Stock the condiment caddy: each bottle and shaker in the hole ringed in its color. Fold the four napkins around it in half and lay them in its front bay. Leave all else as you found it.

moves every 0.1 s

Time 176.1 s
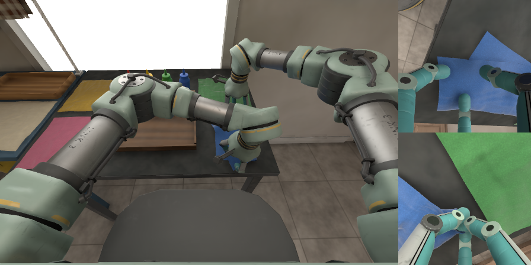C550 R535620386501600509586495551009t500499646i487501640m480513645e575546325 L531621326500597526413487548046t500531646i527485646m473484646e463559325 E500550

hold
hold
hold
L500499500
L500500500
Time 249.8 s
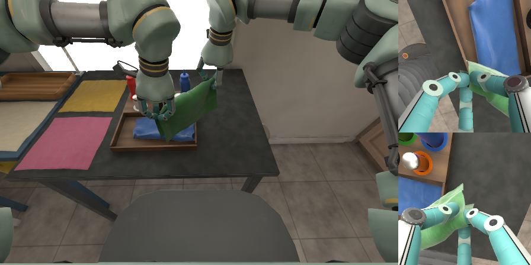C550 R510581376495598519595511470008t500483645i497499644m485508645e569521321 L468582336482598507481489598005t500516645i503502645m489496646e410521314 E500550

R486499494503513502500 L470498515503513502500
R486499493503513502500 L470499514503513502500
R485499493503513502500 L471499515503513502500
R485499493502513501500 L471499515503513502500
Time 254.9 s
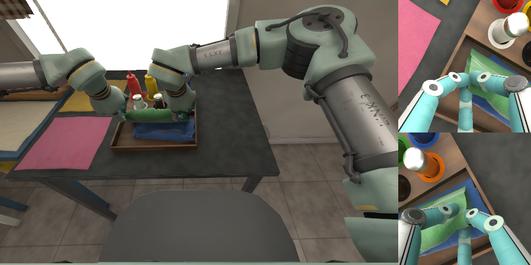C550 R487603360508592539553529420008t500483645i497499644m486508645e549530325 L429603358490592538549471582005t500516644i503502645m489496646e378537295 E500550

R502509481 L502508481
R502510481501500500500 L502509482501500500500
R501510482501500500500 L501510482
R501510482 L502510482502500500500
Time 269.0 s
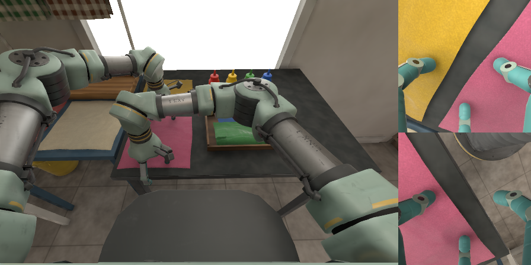C550 R461624317500600491414495450085t500449647i544526647m456525646e531561325 L460624382499600509587505451086t500551647i544475647m455475647e419546323 E500550

L501502498
Rm499501501
hold
L500502499m501501500
Rm498501501
R501502499500500500500 L500502499501500500500
Rt500501500 L501502499501500501500
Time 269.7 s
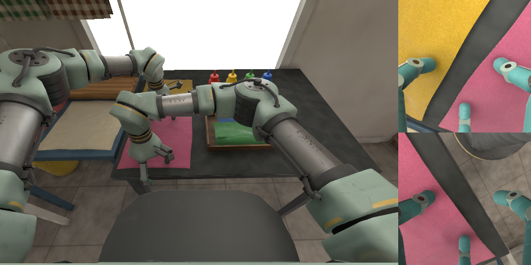C550 R461624317499600491414495450085t500449647i544526647m456525647e531561325 L460624382499600509587506451086t500551647i544475647m456475647e419546323 E500550

R501501499
hold
R501501499
hold
Rm497502500
Lm502500500
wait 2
Rt500506500i495497500m504497500 Lt500494500i495503500m506503500
R501502500t500512500i490494500m510494500 L500502498t500488500i490506500m510506500
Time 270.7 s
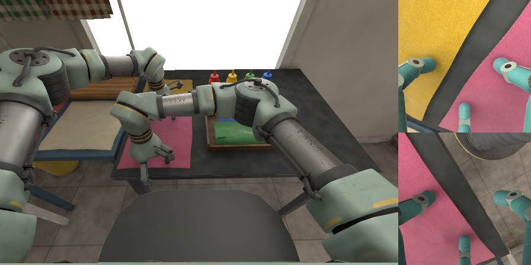C550 R461624317499600491414495450084t500450647i543525647m456526647e531561325 L461624382499600509587506451085t500551646i543475647m456474647e419545323 E500550

Rt500512500i490494500 L500502497i490506500
R501502500t500512500i490494500m510493500 Lt500501500i490506500m510506500
R501502500t500512500i489494500m498500500 L499503498i489506500m511506500
R501502500t500513500i489494500 L499503497i489506500m511506500
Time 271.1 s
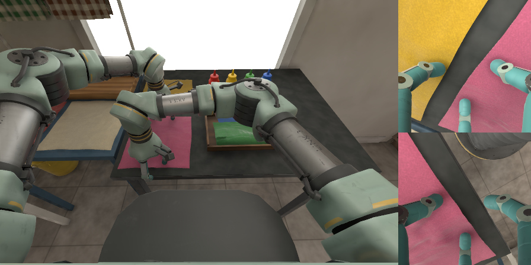C550 R461624317499600492414495450064t500460647i531518647m461524647e531561325 L460624382499600510587506451067t500547647i531482647m464480647e419545323 E500550

R501502500t500501500i489494500 L501503496500501501500t500502500i489506500m505502500
R500502500t500498499i489493500 Li489506500m500499499
R500502501t500501499m500498500 L502503497i490506500
Rt500507499i498499498m504496500 L501503496t500496500i497502498m508504498
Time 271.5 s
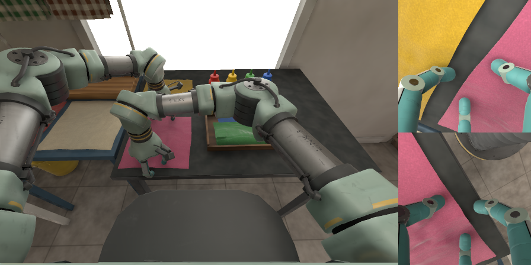C550 R461624318500600491414495450054t500462647i518511647m461524646e531561325 L461624381498600509587506451057t500547646i518489647m465480647e419545323 E500550

R501502502t500511498i496498496m508494499 L500502495t500492499i496503496m513508497
R501502502t500513497i494497495m511491498 L500503495t500489499i494504495m516509496
Rt500510498i494496497m511491498 Lt500490499i493504497m511507497
R502501501t500507498i495497498m509492498 L499502496t500491499i494503498m507504498
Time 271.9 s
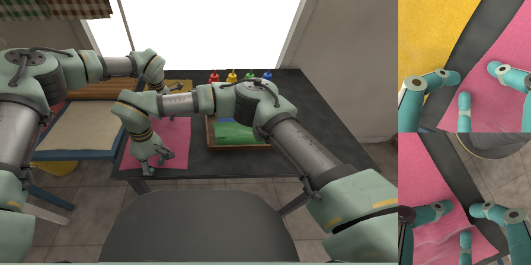C550 R460624318499600491414495450035t500475644i513508643m469520645e531561324 L461624380499600509587505451036t500541646i512493643m480488643e418545323 E500550

R501499499500500500500t500505499i496498499m507494499 L501499499500500500500t500491499i496502499m505503499
Rt500504499i496498499m506495499 Lt500492499i497502499
Rt500504500 Lt500493500i497502500m504502500
Rt500503500i497498500m504498499 Lt500495500i496502500m504502500
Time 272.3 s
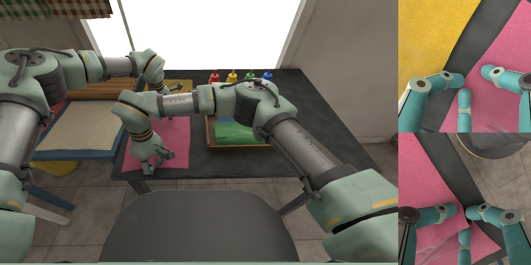C550 R461624318499600491414495450023t500480643i509505641m475514644e531561324 L461624380500600509587505451025t500533645i508495641m484491642e418545322 E500550

Rt500503500i497498500m503498500 Lt500495500i496502500m504502500
Rt500503500i497498500m503498500 Lt500495499i495503499m504502499
Rt500503500i497498500m503498500 Lt500495499m504502499
Rt500503500i497498500m503498500 Lt500500502i510494505m497498504
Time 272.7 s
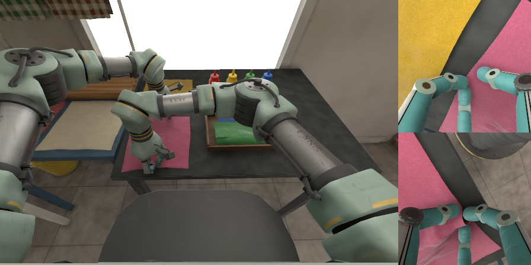C550 R461624318499600491414495450015t500484643i505503642m479512644e531561324 L461624380499600509587505451013t500527644i503498641m489493642e418545322 E500550

Rt500503499i497498499m503498499 Lt500493502
Rt500503500i497498499m503498499 Lt500492502m497499504
Rt500503500i497498499 Li502499502m498499502
Rt500503500m502499500 L500499499t500499499i493504498m505503498
